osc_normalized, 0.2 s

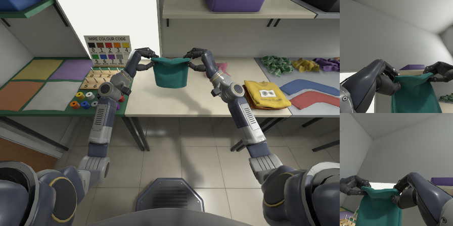R 603 -73 1051, 52 82 -23, 41 0 91, 4, tips 17 36 124, 23 55 126, 4 54 125, -13 50 122, -27 50 109. L 607 65 1050, 52 -82 -23, -41 0 -91, 3, tips 16 -36 125, 23 -54 126, 4 -54 125, -13 -48 122, -27 -49 109. Base. Head 0 55. Camera 106 0 1355, 57 0 -82, 0 -100 0

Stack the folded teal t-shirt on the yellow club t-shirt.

[0.000, 0.003, 0.000, 0.000, 0.000, 0.000, 1.00, 0.000, 0.000, 0.000, 0.000, 0.000, 0.000, 0.000, 0.000, 0.000, 0.000, 0.000, 0.000, 0.000, 0.000, 0.000, 0.000, 0.003, 0.000, 0.000, 0.000, 0.000, 1.00, 0.000, 0.000, 0.000, 0.000, 0.000, 0.000, 0.000, 0.000, 0.000, 0.000, 0.000, 0.000, 0.000, 0.000, 0.000, -0.001, -0.006, 0.000, 0.000, 0.000]
